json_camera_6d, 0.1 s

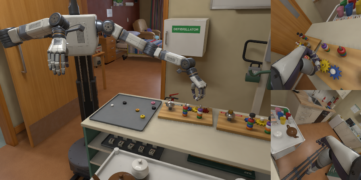R -327 -100 907, 2 92 39, 12 38 -92, 96, tips 15 -12 123, 21 106 124, 4 106 125, -13 107 122, -28 104 102. L 385 49 1228, 1 92 38, -58 -31 76, 12, tips 15 -32 124, 24 -60 126, 7 -60 125, -10 -43 56, -22 -42 51. Base. Camera 640, -2 -92 -39
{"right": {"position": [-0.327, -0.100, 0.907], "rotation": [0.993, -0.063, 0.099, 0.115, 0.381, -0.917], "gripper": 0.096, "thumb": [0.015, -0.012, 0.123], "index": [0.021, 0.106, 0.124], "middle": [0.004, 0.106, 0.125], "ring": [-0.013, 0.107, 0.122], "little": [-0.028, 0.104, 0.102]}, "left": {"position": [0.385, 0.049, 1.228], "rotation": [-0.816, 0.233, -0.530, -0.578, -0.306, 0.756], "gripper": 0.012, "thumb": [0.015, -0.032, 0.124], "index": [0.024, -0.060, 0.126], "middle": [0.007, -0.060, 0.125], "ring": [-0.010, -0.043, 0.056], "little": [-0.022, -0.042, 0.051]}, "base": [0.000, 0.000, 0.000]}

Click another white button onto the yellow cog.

{"right": {"position": [-0.327, -0.100, 0.907], "rotation": [0.993, -0.063, 0.099, 0.115, 0.382, -0.917], "gripper": 0.096, "thumb": [0.015, -0.012, 0.123], "index": [0.021, 0.106, 0.124], "middle": [0.004, 0.106, 0.125], "ring": [-0.013, 0.107, 0.122], "little": [-0.028, 0.104, 0.102]}, "left": {"position": [0.391, 0.079, 1.240], "rotation": [-0.817, 0.238, -0.525, -0.576, -0.303, 0.759], "gripper": 0.000, "thumb": [0.016, -0.041, 0.122], "index": [0.023, -0.054, 0.124], "middle": [0.006, -0.057, 0.124], "ring": [-0.010, -0.043, 0.056], "little": [-0.021, -0.041, 0.052]}, "base": [0.000, 0.000, 0.000]}
